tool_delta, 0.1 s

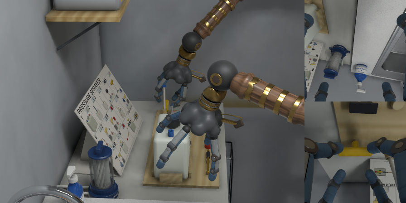R 38 995 1982, -37 93 4, -73 -26 -63, 70, tips 0 -45 179, 45 0 179, 0 45 179, -45 0 178. L 77 816 1272, -33 93 15, 66 34 -67, 195, tips 0 110 179, 110 0 179, 0 -110 179, -110 0 179. Base. Camera 1084, -1 45 89, 100 3 0

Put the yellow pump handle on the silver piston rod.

R501499502500500500499t500502500i498500500m500498500r502500500 L500500500i500500500r500500500 B500500500
